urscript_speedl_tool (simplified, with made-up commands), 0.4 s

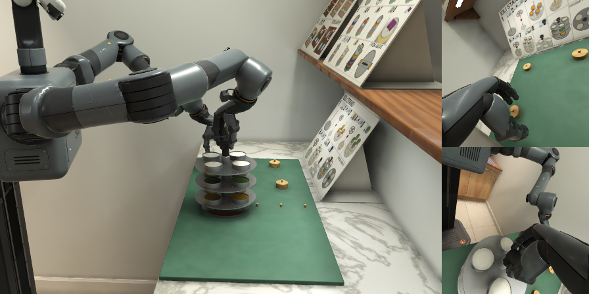R 14 347 1123, 0 100 -1, -53 1 85, 29, tips 16 25 123, 26 71 124, 6 70 124, -13 41 63. L -17 460 1419, 0 100 0, -77 -1 -63, 56, tips 17 -10 124, 27 -82 125, 6 -83 124, -13 -41 66. Base. Camera 561, 0 31 95, 100 0 0

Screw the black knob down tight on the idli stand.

right: speedl(in_tool([0.002, 0.001, 0.003, 0.02, 0.00, 1.82]), a=5)
right: rq_move(219)
right: set_thumb([0.000, 0.000, 0.000])
right: set_index([0.000, 0.000, 0.000])
right: set_middle([0.000, 0.000, 0.002])
right: set_ring([0.000, 0.000, -0.007])
left: speedl(in_tool([0.000, 0.000, 0.000, 0.00, 0.00, 0.00]), a=5)
left: rq_move(106)
left: set_thumb([0.000, 0.000, 0.000])
left: set_index([0.000, 0.000, 0.000])
left: set_middle([0.000, 0.000, 0.000])
left: set_ring([0.000, 0.000, 0.000])
set_base([0.000, 0.000, 0.000])
